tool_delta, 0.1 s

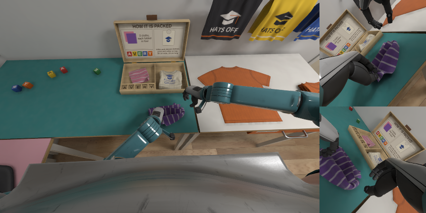R 152 537 329, 0 100 0, -46 0 89, 31, tips 15 24 124, 21 70 125, 4 70 125. L -3 596 248, 1 100 7, -15 7 -99, 0, tips 16 -43 122, 20 -56 125, 4 -54 123. Base. Head -3 61. Camera 1420, 0 87 49, 100 0 0

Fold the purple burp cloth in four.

R500500500500500500501t500500500i500500500m500500500 L500498495t501490496i500510496m500501500 B500500500
